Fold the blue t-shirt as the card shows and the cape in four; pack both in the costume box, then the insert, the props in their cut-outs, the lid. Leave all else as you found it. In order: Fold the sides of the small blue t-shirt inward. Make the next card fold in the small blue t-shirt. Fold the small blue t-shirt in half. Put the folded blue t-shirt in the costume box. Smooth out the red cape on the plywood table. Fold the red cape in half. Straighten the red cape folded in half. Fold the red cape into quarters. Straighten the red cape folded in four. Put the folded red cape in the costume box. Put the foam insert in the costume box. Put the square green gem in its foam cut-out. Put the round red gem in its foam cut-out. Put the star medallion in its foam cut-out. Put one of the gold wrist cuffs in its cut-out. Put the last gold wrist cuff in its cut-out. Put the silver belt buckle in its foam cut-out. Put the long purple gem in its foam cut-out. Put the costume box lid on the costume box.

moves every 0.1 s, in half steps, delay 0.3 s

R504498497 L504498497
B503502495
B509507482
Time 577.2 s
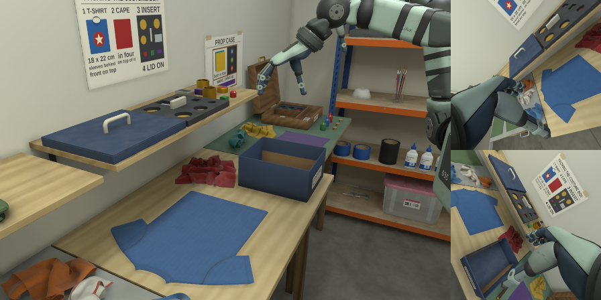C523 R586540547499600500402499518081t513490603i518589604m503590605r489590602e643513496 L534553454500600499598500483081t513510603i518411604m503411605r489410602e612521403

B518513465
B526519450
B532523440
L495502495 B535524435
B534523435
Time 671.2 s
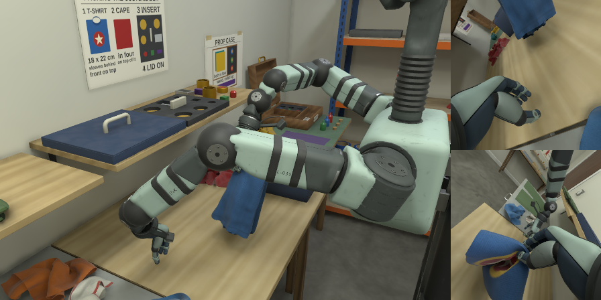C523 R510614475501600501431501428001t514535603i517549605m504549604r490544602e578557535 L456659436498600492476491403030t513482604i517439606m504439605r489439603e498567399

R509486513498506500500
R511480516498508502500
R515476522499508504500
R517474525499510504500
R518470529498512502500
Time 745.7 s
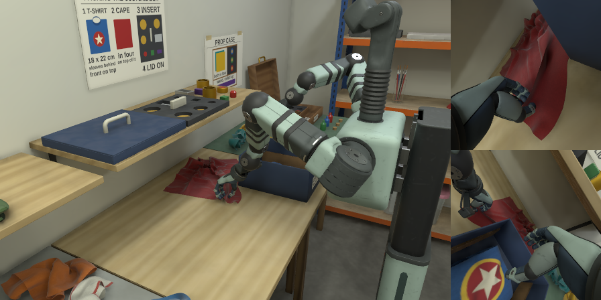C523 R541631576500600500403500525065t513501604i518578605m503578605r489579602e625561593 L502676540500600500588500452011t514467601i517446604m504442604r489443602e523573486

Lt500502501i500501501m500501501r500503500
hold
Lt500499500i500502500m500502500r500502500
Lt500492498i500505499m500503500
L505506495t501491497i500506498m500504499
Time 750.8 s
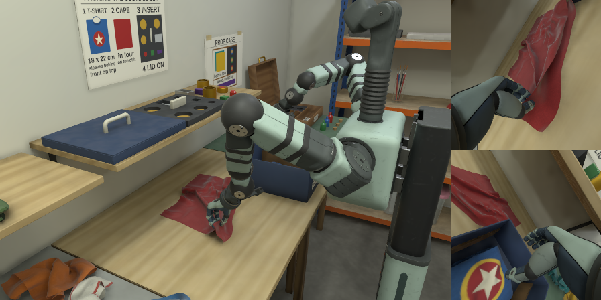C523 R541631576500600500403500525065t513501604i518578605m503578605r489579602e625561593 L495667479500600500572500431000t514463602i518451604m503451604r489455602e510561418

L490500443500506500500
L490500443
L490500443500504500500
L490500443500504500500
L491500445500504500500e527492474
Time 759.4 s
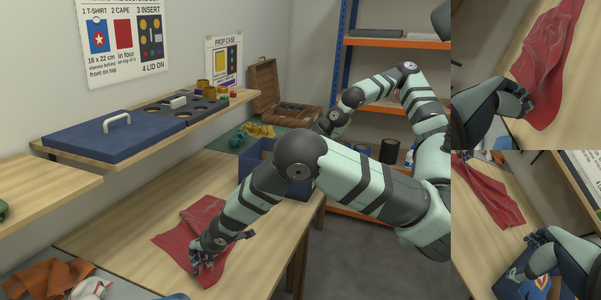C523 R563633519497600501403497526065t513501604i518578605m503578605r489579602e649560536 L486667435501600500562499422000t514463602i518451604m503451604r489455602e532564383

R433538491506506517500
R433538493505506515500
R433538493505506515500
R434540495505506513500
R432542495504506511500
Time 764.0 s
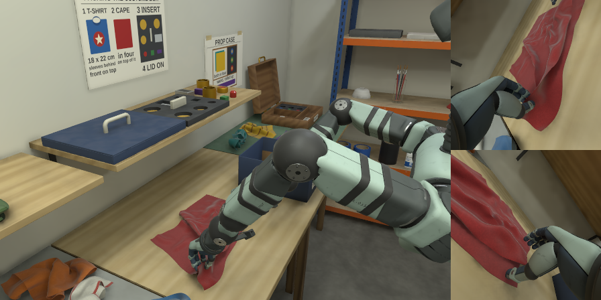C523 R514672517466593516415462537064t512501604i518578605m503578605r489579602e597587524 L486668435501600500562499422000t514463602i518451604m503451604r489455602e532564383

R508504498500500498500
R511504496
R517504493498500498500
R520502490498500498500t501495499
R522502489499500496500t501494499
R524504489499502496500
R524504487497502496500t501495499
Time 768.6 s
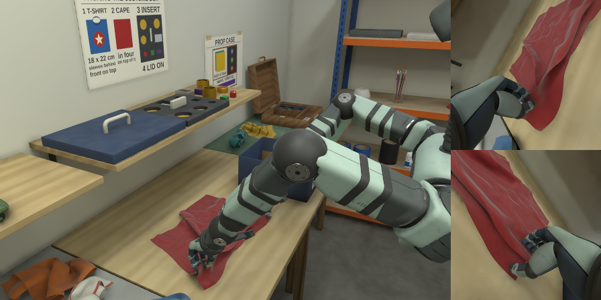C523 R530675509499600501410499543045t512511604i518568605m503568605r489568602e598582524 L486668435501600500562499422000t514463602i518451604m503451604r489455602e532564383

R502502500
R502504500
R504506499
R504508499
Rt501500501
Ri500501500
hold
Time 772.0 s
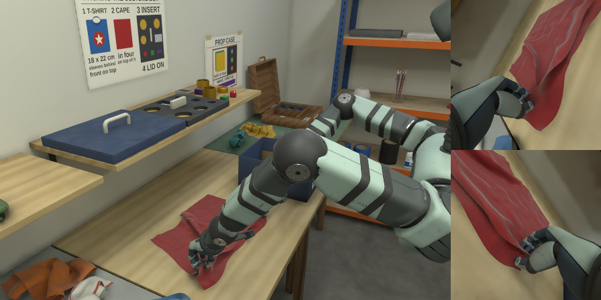C523 R529675509498600501410498543021t513524604i518558606m503558605r489558602e598583524 L486668435501600500562499422000t514463602i518451604m503451604r489455602e532564383

Rt501509498i500493498m500498499r500495500
R504506501t501515495i499490497m500496498r500495500
R502506502t502515495
hold
R504504499t501508497i500495499m500498500
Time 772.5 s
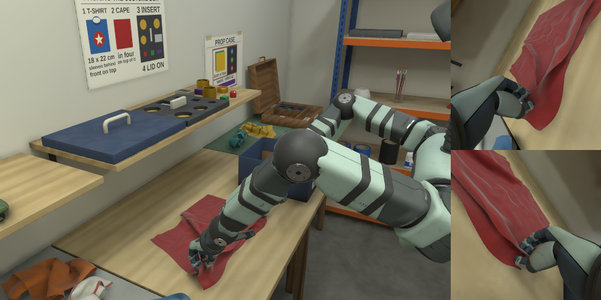C523 R530676509499600501410499543008t513531603i518550604m503554604r489551602e598583524 L486668435501600500562499422000t514463602i518451604m503451604r489455602e532564383

Rr500499500
R504506501
Rt501508497i500494498m500498500r500498500
hold
hold
R504508499i500494498
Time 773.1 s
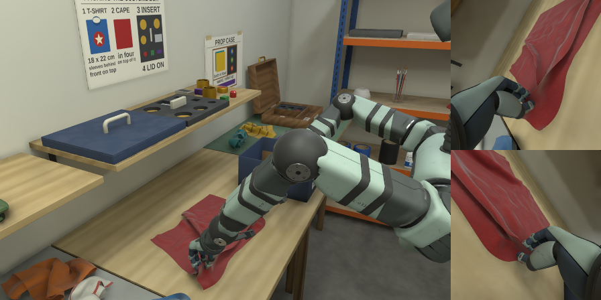C523 R529676509498600501410498543001t513535602i517548604m503549604r489548603e598583524 L486668435501600500562499422000t514463602i518451604m503451604r489455602e532564383

Rt501509497
hold
R504506499m500499500r500499500
Ri500493498
Rm500498500
Rr500499499
Rt501509497r500498499
Ri499492498
Rt501510496m500498499
R506506499
hold
R504502501 L502496500500498500500
R504498501 L502494500
R504490499500500498500 L502490502500496500500
R504484499t501511496i499491497r500499500 L504488501500494500500
R504476499498502498500 L506486501500494502500
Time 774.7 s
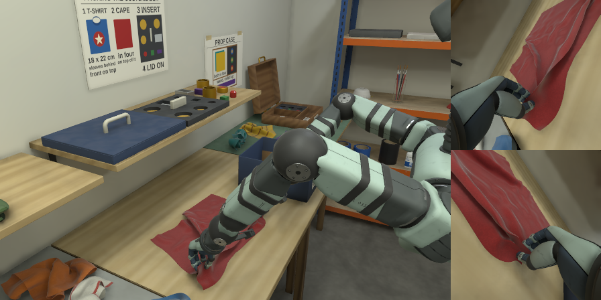C523 R529675509499600501410499543000t513535602i518548605m503548604r489546602e598582524 L486667435501600500563499422000t514463602i518451604m503451604r489455602e532564383

R504472501m500498500 L506482499500494502500
R504468501r500498500 L506476499500492502500
R506462501m500497499 L508472500500490502500
R510458500502500502500 L513466502502492502500
R515456501t501512495i500490496 L516462499502492502500
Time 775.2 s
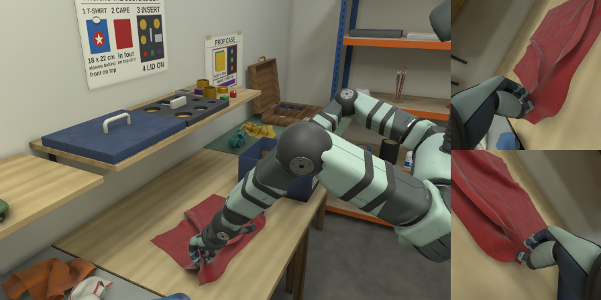C523 R530670509500600499410500544000t513535603i517548605m503548604r489546602e599579524 L486664435500600500567500426000t514463602i518451604m503451604r489455602e534561383

R518454500502500502500 L520458498502492502500
R521452502501502504500 L524454497500492502500
R525452501501502504500 L526450499501492504500
R527450501 L528448498503492504500
R527450501502500502500e530476508 L530448498502490502500
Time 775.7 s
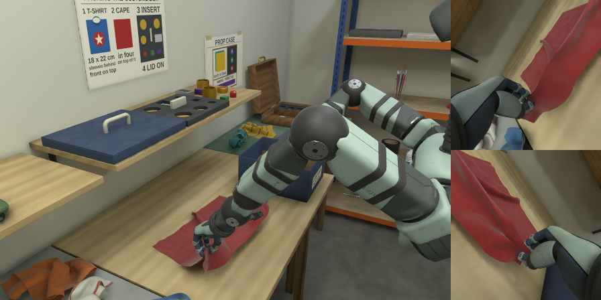C523 R533657509498600501411498545000t513535603i517548605m503548604r489545603e605570525 L491653435498600502573503432000t514463602i518451604m503451604r489455602e540552381

R527450501503500504500 L530448498502490502500
R527452501503502504500 L530450498502492502500
R527452501503502504500 L530450498503494504500
R528452498 L530452498503494504500
R528452498503500504500 L530452498503494504500
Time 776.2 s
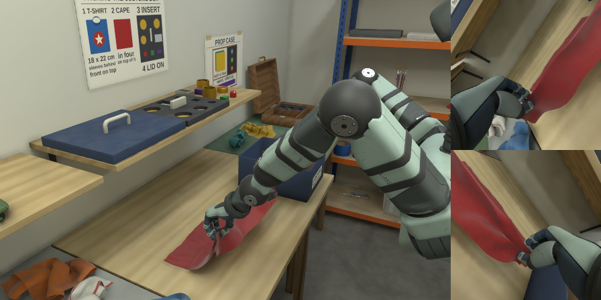C523 R540644510495600503411494545000t513535603i517548605m503548604r489545603e614562527 L498639434495600504579506439000t514463602i518451604m503451604r489455602e551541378

R529452500503502505500 L530452498503494505500
R530452498503502505500 L530454498503494505500
R532452498503502505500 L532454496503494505500
R532452498503502505500 L532452496503494504500
R534452497503502505500 L532454498503494504500e524492467
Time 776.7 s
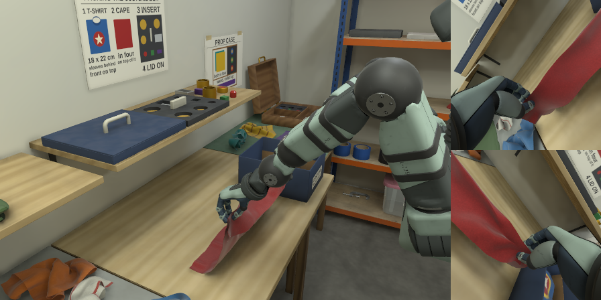C523 R548631510491599505412489546000t513535603i517548605m503548604r489545603e624555527 L506626434490599506582511444000t514463602i518451604m503451604r489455602e563533375

R534454497e539488502 L535454499503494505500e490512433
R530456496503500504500 L532456496503494505500e475524427
R528458496503502504500 L527460494501494504500e479524445
R528464496503502504500 L526464497501496504500e487518464
R526470497 L524468497503496504500e491512475
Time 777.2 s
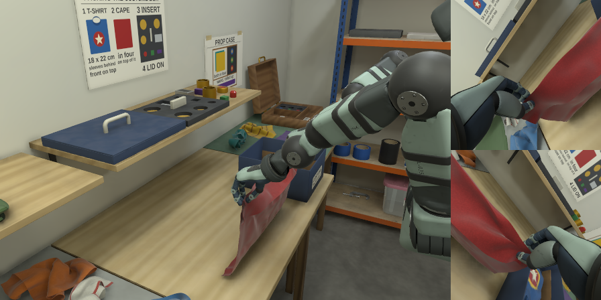C523 R556619509486599508413484547000t513535603i517548605m503548604r489545602e635550527 L514613434485599509584517449000t514463602i518451604m503451604r489455602e567533362

R520474498501500504500 L520472498e495508485
R516480499 L516480499500498502500e496506491
R512484498502500502500 L512486500500498502500e495506495
R508490498 L508492498e491504498
R506494499 L506496499e494504499
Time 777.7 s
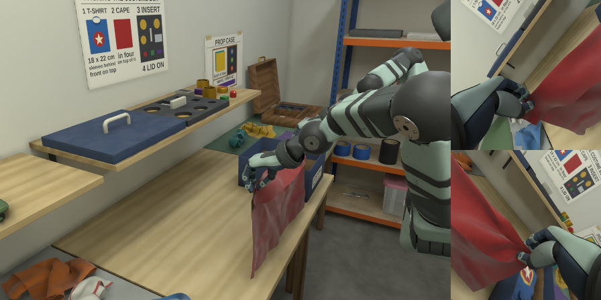C523 R562611509483598509414481547000t513535603i517548605m503548604r489545602e643548526 L520605433482598510585520452000t514463602i518451604m503451604r489455602e565536355

Le496502501
L502498500
hold
hold
hold
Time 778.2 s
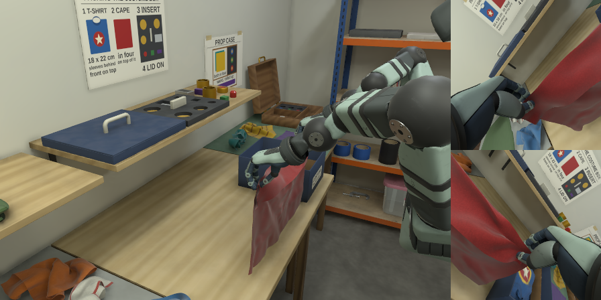C523 R563609509483598510414480547000t513535603i517548605m503548604r489545602e644547526 L521604433482598510586521453000t514463602i518451604m503451604r489455602e564537354

hold
R501500496
hold
hold
hold
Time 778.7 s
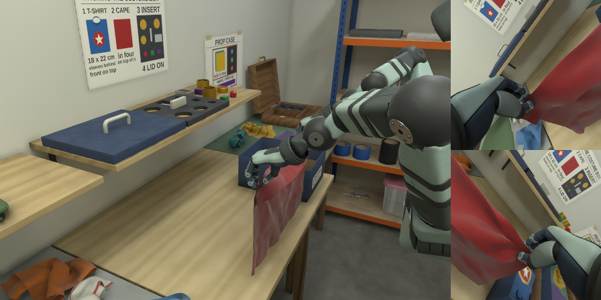C523 R563609509483598510414480547000t513535603i517548605m503548604r489545602e644547526 L521604433482598510586521453000t514463602i518451604m503451604r489455602e564537354

hold
hold
hold
hold
hold
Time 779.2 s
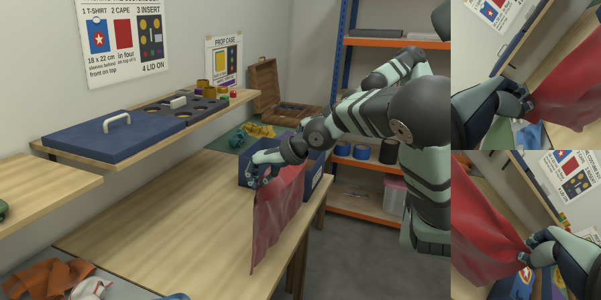C523 R563610508483598510414480547000t513535603i517548605m503548604r489545602e644547526 L521604433482598510586521453000t514463602i518451604m503451604r489455602e564537355

R500500500 L500500500
R496502503 L498502500e484508501
R493504506 L492504502e476512503
R489504506 L487508505e473514506
R484506509 L483512507500500498500e467518511
R480510512498500498500 L480514510e462522512
R477514515 L474516511500500498500e458526515
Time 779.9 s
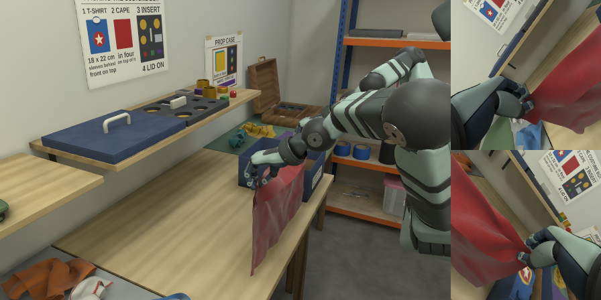C523 R561610509483598510414480547000t513535603i517548605m503548604r489545602e643548526 L519605434482598510586521453000t514463602i518451604m503451604r489455602e560539355

R473516516 L470518514e458528517
R469520519500502500500 L467524517500498498500e464524522
R465522519500502498500 L465526517498498498500
R463524520498500498500 L463528520498500498500
R465526519498498498500 L461528520
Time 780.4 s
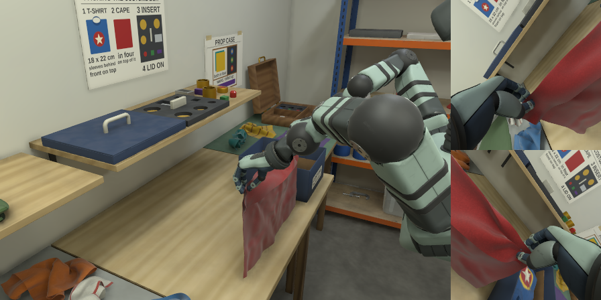C523 R554614514484598509414482548000t513535603i517548605m503548604r489545602e637551528 L512610437484598509586519453000t514463602i518451604m503451604r489455602e550546359

R466526521500500498500 L461528520500500498500
R465526519500500498500 L463528520500500498500
R465528517 L465530519500500498500
R467530517498500498500 L465532519500500498500
R467530519 L465532519497500496500
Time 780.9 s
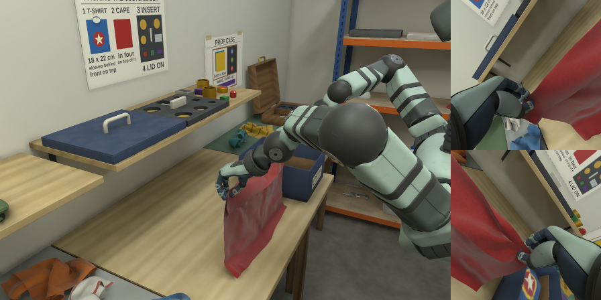C523 R544621519486599508414484548000t513535603i517548605m503548604r489545602e629555529 L501618443486599507587516453000t514463602i518451604m503451604r489455602e543550367

R467532519500500498500 L465532517
R469532519499500496500 L467534517500500498500
R469532517 L467534517500500498500
R469534517498500498500 L467534519500500498500
R471534516498500498500 L467536519500500498500
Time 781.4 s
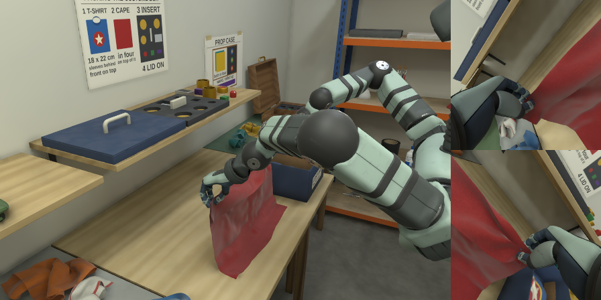C523 R534630525489599506413487548000t513535603i517548605m503548604r489545602e620560529 L491627449489599506587512452000t514463602i518451604m503451604r489455602e538555375

R471534516498500498500 L467538517498500498500
R470534514498500498500e465534499 L469536517500500498500
R470536514500500498500 L471536516500500498500
R471536516500500498500 L468536515500500498500
R473536516 L471538516500500498500
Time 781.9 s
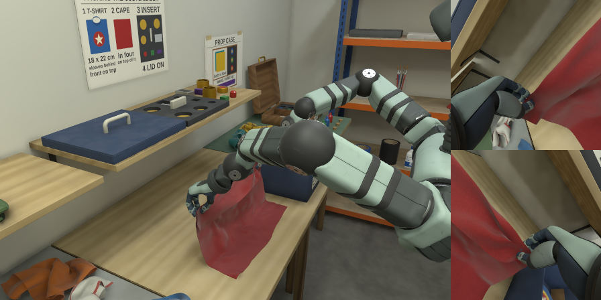C523 R525640530492600504413491548000t513535603i517548605m503548604r489545602e612567529 L481638454492600504587509452000t514463602i518451604m503451604r489455602e533562383

R474534513500500498500 L471536516500500498500
R476532513 L475534515
R478530513498500500500 L478530513500500500500
R482524510498500500500 L482526510498500498500
R485520507 L483520507
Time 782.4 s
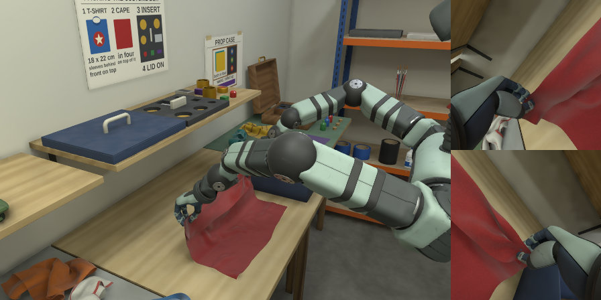C523 R517650534494600503413493548000t513535603i517548605m503548604r489545602e604574526 L473648459494600504587507452000t514463602i518451604m503451604r489455602e530571392

R491518506 L489516506
R493512504500500500500 L493514504
R496506501 L494508501
R498504500 L498504500
L500500500
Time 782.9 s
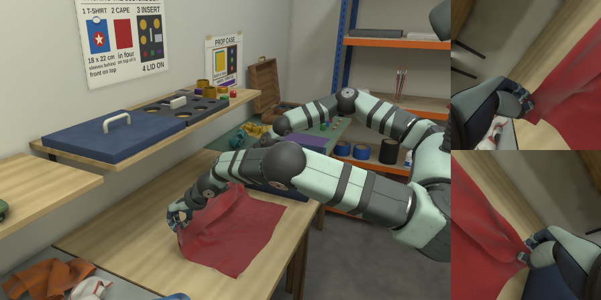C523 R512657537494600502413494548000t513535603i517548605m503548604r489545602e600579525 L468655462495600502587505452000t514463602i518451604m503451604r489455602e529576397

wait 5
L504498499
hold
hold
hold
R504498499500500498500 L504498497500500498500
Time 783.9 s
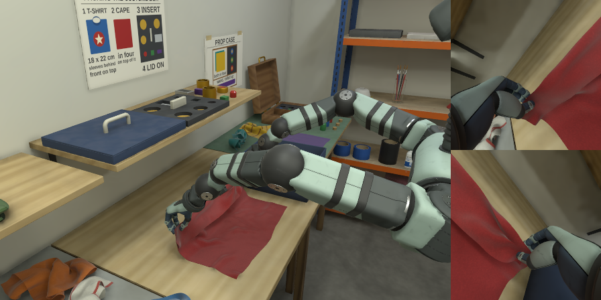C523 R512658537495600502413494548000t513535603i517548605m503548604r489545602e599580524 L467656462495600503587506452000t514463602i518451604m503451604r489455602e529577398

L505496497
R505498497499500496500 L507494496500500498500
R509496496497500496500 L511494494497500496500
R511496496497500495500 L514494491497500495500
R513496495496500493500 L518494490496500493500
R515496493496500493500 L522494489496500493500
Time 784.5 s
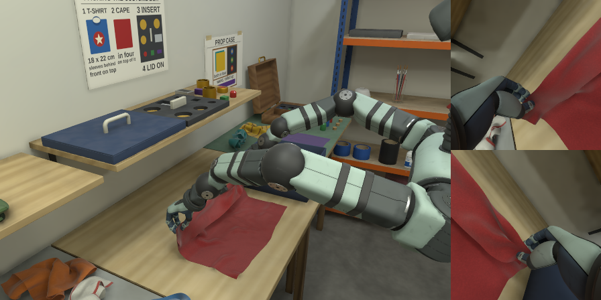C523 R512658537497600501413497548000t513535603i517548605m503548604r489545602e599580524 L468655462497600502588503452000t514463602i518451604m503451604r489455602e529576397

R517498493496500491500 L524494489496500491500
R521498492496500489500 L526494487494500489500
R523498491494500489500 L528498488494500489500
R522500489494500489500 L528500488494500489500
R523504491494500489500 L528504486494500489500
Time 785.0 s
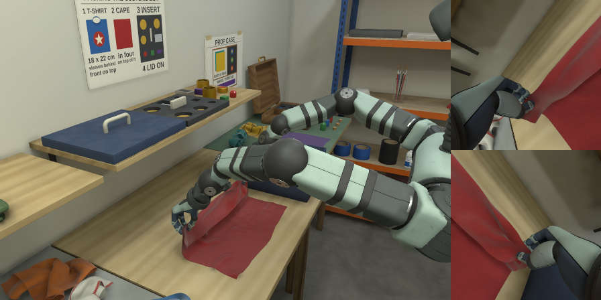C523 R516657535504600498413505548000t513535603i517548605m503548604r489545602e599578524 L473654459504600498587495452000t514463602i518451604m503451604r489455602e530574396

R522506489493500487500 L530508486493500487500
R523508491493500487500 L530512486493500487500
R523510491494500489500 L528514486493500487500
R523512491494500489500 L528516486494500489500
R523512491493500487500 L528516488494500489500
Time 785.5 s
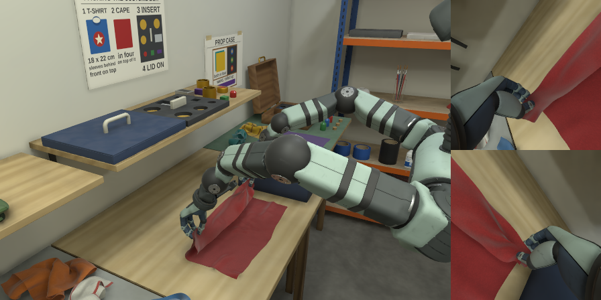C523 R522659533516598492414518548000t513535603i517548605m503548604r489545602e599577523 L481656456515599492586483452000t514463602i518451604m503451604r489455602e530572395

R522512489493500487500 L526516487494500489500
R522514489494500489500 L526516487494500489500
R522514489496500489500 L528516486493500487500
R522514489496500489500 L526518489494500489500
R519514492494500489500 L520518490494500489500
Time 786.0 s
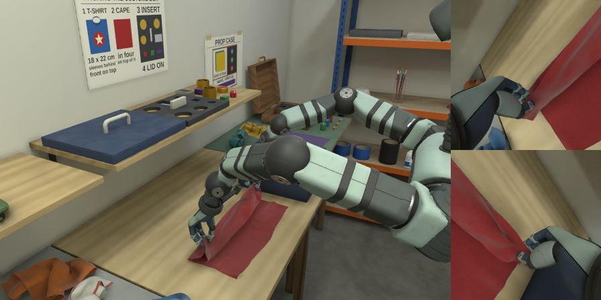C523 R528663530527595485417531546000t513535603i517548605m503548604r489545602e598578523 L489661452527595486583470454000t514463602i518451604m503451604r489455602e530572396

R513514495494500491500 L513518493494500491500
R507514496497500495500 L507516496496500493500
R504514497497500496500 L504516499
R502512498 L502514500
R502510500 L500514500
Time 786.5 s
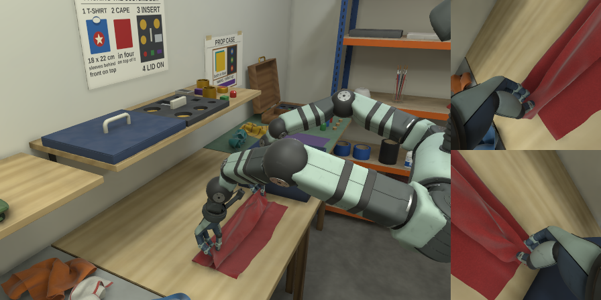C523 R532667528535591481420540544000t513535603i517548605m503548604r489545602e596580522 L493666450536591481580459456000t514463602i518451604m503451604r489455602e530575398

R500508502 L500512500
R500506500 L500508500
R500504500 L500506500
R502502500 L500504500
hold
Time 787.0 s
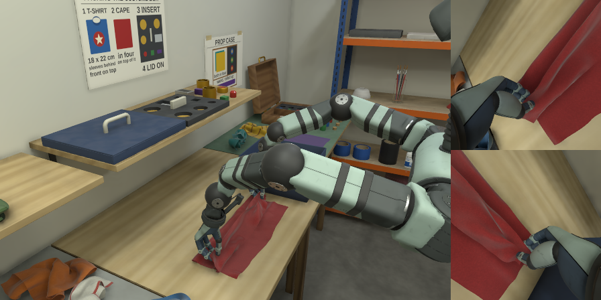C523 R532670529536591480420541544000t513535603i517548605m503548604r489545602e595583521 L493670450536591481580459456000t514463602i518451604m503451604r489455602e529578399

R502500500
hold
hold
hold
R502498498503500504500 L500500498501500504500
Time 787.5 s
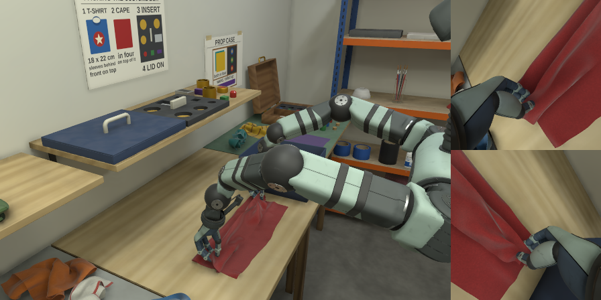C523 R532670529536591480420541544000t513535603i517548605m503548604r489545602e595583521 L493670450536591481580459456000t514463602i518451604m503451604r489455602e529578399

R500500498506500507500e506508509 L500502500504500507500e496510493
R500502500507500513500 L500504500507500513500
R500506502510500518500 L498506500510500518500
R498504500513500522500 L498504500511500522500
R498504498513500522500 L500506500511500522500
R500504498513500522500 L502506498513500522500
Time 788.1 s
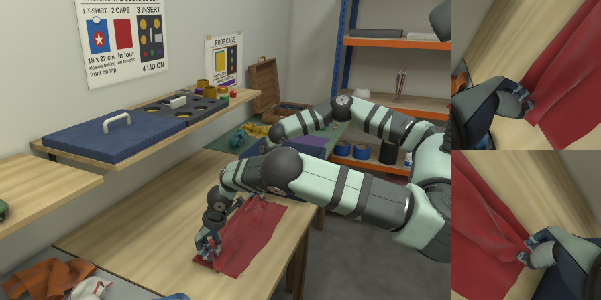C523 R531671529530594484418534546000t513535603i517548605m503548604r489545602e598583525 L492672450529594484583467454000t514463602i518451604m503451604r489455602e528578396

R502506500511500522500 L502504498513500522500
R502504500511500522500 L504502497513500522500
R502502500510500520500 L504502499512500520500
R504500497509500516500 L504502499509500514500
R504500497506500511500 L504502497506500509500
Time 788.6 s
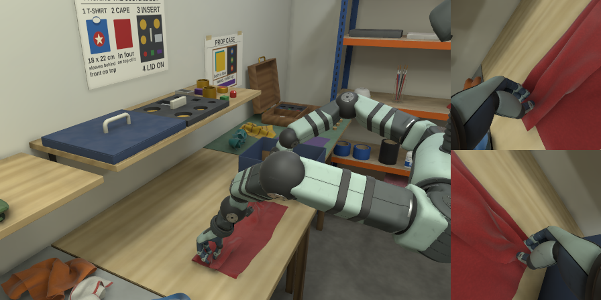C523 R530673529509599495413511548000t513535603i517548605m503548604r489545602e604583530 L491673451509599495587490452000t514463602i518451604m503451604r489455602e527578390

R502500500 L502500498
hold
hold
hold
hold
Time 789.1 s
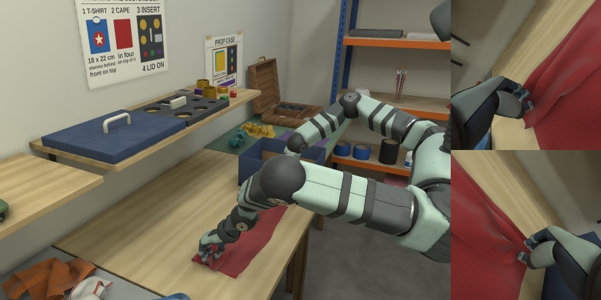C523 R530674530499600501412499548000t513535603i517548605m503548604r489545602e606584531 L491674451499600501588501452000t514462602i518451604m503451604r489455602e527579388

R502500498
L502500500
R502502500
R502502500 L502502498
R502502500
hold
R502500500 L502500500
hold
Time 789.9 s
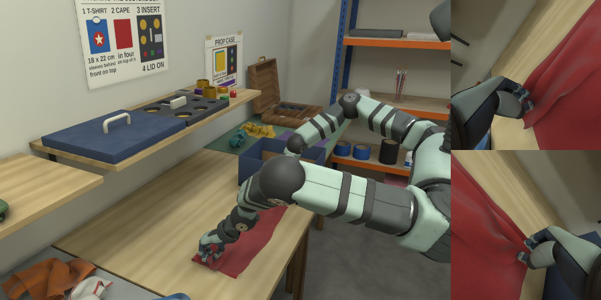C523 R530674530499600501412499548000t513535603i517548605m503548604r489545602e606584531 L491674451499600501588501452000t514462602i518451604m503451604r489455602e527579388

L502500500
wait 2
L498498502498500498500
L495498505497500496500
L489498508497500495500
L486498511496500493500
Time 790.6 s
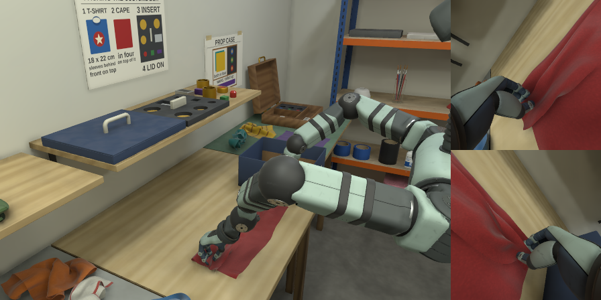C523 R530675530499600501412499548000t513535603i517548605m503548604r489545602e606584531 L491675451500600500588500452000t514462602i518451604m503451604r489455602e527579389

L484498513494500491500
L486498511494500493500
L490498510497500495500
L493498506499500494500
L496498503
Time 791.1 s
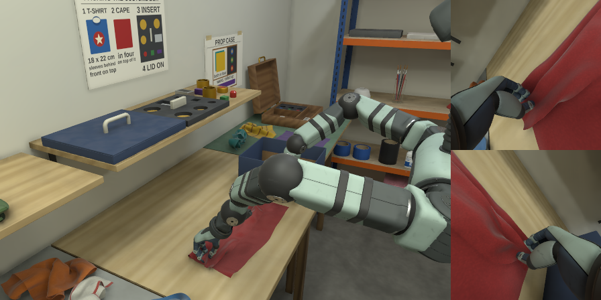C523 R530675530499600501412499548000t513535603i517548605m503548604r489545602e606584531 L487675454506600496587493452000t514463602i518451604m503451604r489455602e527580392

L500498500500500500500
hold
hold
hold
R502500498 L502498498498500498500
L502496498497500496500
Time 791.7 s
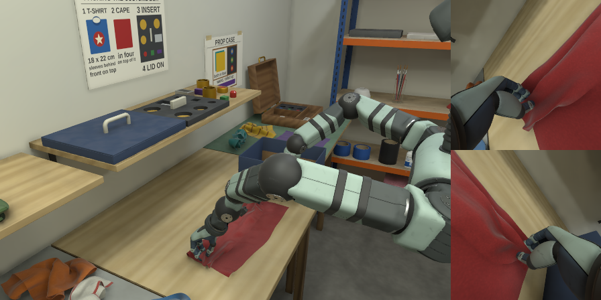C523 R530675530499600501412499548000t513535603i517548605m503548604r489545602e606584531 L486674455509599495587490452000t514463602i518451604m503451604r489455602e527581395

L500492500496500493500
L500490500494500489500
L500488500491500486500
L500488500490500482500
L500486500487498478500
L502486498485498475500
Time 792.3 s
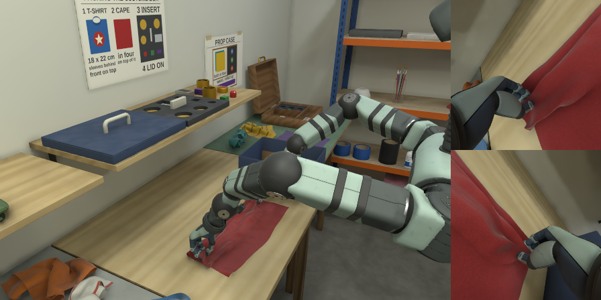C523 R530675530499600501412499548000t513535603i517548605m503548604r489545602e606584531 L486673455516598491586481453000t514463602i518451604m503451604r489455602e528580398

L502486498485500475500
L502488498487500474500
L505490497489500476500t500495498i500506498m500502499r500499500
L507490496490500482500t499503501i500503500m500500501r500497500
L507492494491500486500t499508503i500500501m500499501r500496500
